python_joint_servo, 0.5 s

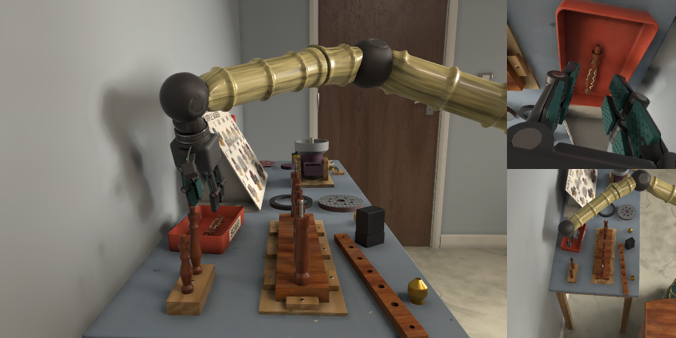R joints 114 15 60 65 103 98 -33, 918 -136 105, -3 -43 -90, 96 -25 9, 40. Torso joints 439. Camera 758 612 321, 7 -98 -21, -100 -7 -3
arm.servo_j([1.987, 0.262, 1.045, 1.136, 1.797, 1.717, -0.572])
arm.gripper.move(0.040)
torso.move(0.439)

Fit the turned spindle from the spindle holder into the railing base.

arm.servo_j([2.028, 0.350, 1.123, 1.281, 1.840, 1.546, -0.223])
arm.gripper.move(0.055)
